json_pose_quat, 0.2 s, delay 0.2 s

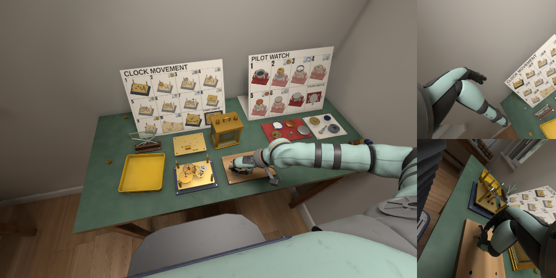R 319 -187 45, 3 6 -100, 44 89 7, 0, tips 15 29 89, 16 47 91, 5 37 56. L 536 193 565, 0 0 -100, -100 0 0, 81, tips 13 10 103, 18 -89 104, 3 -90 105. Base. Head -12 53. Camera 74 -16 652, 57 -12 -81, -21 -98 0
{"right": {"position": [0.319, -0.187, 0.045], "rotation": [0.006, 0.228, 0.973, 0.033], "gripper": 0.000, "thumb": [0.015, 0.029, 0.089], "index": [0.016, 0.047, 0.091], "middle": [0.005, 0.037, 0.056]}, "left": {"position": [0.536, 0.193, 0.565], "rotation": [0.000, 0.707, -0.707, 0.000], "gripper": 0.081, "thumb": [0.013, 0.010, 0.103], "index": [0.018, -0.089, 0.104], "middle": [0.003, -0.090, 0.105]}, "base": [0.000, 0.000, 0.000], "head": [-0.208, 0.931]}

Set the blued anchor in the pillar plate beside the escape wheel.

{"right": {"position": [0.326, -0.171, 0.104], "rotation": [0.007, 0.224, 0.974, 0.033], "thumb": [0.015, 0.035, 0.088], "index": [0.017, 0.041, 0.088], "middle": [0.005, 0.038, 0.053]}}
